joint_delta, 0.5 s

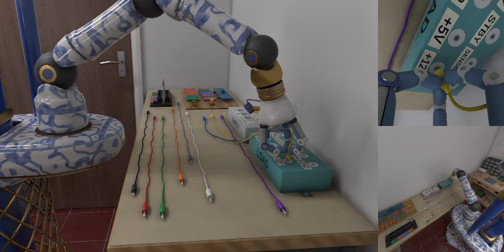R joints 7 51 -31 75 44 48 -51, 659 -239 928, 34 0 -94, 94 0 34, 6, tips 0 -8 129, 12 5 134, -12 5 133. Torso joints 538. Base. Camera 366 -891 1215, 8 95 -31, 100 -8 0

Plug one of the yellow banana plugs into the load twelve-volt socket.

R501504503501502496498494t500507496i480490484m519491485 B500500500
